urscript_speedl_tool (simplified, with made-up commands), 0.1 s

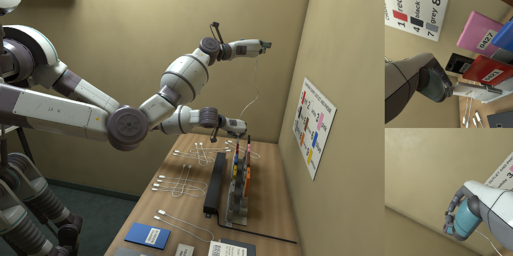R 292 88 1006, 63 1 78, 78 0 -63, 2, tips 25 42 134, 27 73 135, 9 56 78. L 251 544 1040, 24 75 62, -96 26 6, 0, tips 18 -49 152, 24 -71 155, 9 -56 78. Base. Camera 718, 1 44 90, 100 -2 0

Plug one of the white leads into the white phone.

right: speedl(in_tool([0.000, 0.000, 0.000, 0.00, 0.00, 0.00]), a=5)
right: rq_move(254)
right: set_thumb([0.000, 0.000, 0.000])
right: set_index([0.000, 0.000, 0.000])
right: set_middle([0.000, 0.000, 0.000])
left: speedl(in_tool([0.000, 0.000, 0.000, 0.00, 0.00, 0.00]), a=5)
left: rq_move(255)
left: set_thumb([0.000, 0.000, 0.000])
left: set_index([0.000, 0.000, 0.000])
left: set_middle([0.000, 0.000, 0.000])
set_base([0.000, 0.000, 0.00])
